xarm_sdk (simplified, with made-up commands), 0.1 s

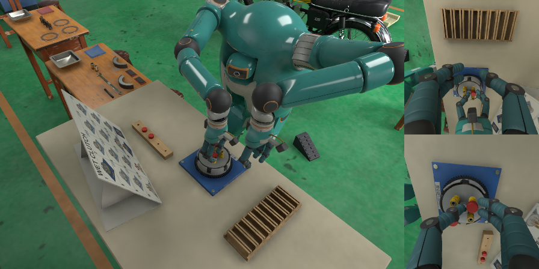R 439 198 108, 0 -1 -100, 99 15 0, 23, tips 0 -21 146, 12 19 147, -12 19 146. L 427 348 204, -1 1 -100, 100 -1 -1, 27, tips 0 23 145, 12 -22 146, -12 -22 146. Base. Camera 882 630 848, -46 -52 -72, -76 65 1
right.set_servo_cartesian([439.3, 198.1, 107.9, -179.9, 0.4, 98.7])
right.set_gripper_position(154)
right.move_thumb(0.0, -20.8, 145.8)
right.move_index(11.5, 19.4, 146.6)
right.move_middle(-11.5, 19.1, 146.4)
left.set_servo_cartesian([427.2, 347.6, 204.4, -179.6, -0.6, 89.6])
left.set_gripper_position(184)
left.move_thumb(0.0, 22.7, 145.4)
left.move_index(11.5, -21.9, 146.2)
left.move_middle(-11.5, -21.7, 146.2)
base.move(0.0, 0.0, 0.0)

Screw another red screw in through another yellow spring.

right.set_servo_cartesian([439.5, 197.2, 107.9, -179.9, 0.4, 128.7])
right.move_thumb(0.0, -20.7, 145.9)
right.move_index(11.5, 19.0, 146.8)
right.move_middle(-11.5, 19.2, 146.4)
left.set_servo_cartesian([427.2, 347.5, 204.7, -179.6, -0.6, 89.6])
left.set_gripper_position(186)
left.move_thumb(0.0, 23.6, 145.0)
left.move_index(11.5, -22.5, 146.2)
left.move_middle(-11.5, -21.3, 146.1)
base.move(0.1, 0.0, 0.0)
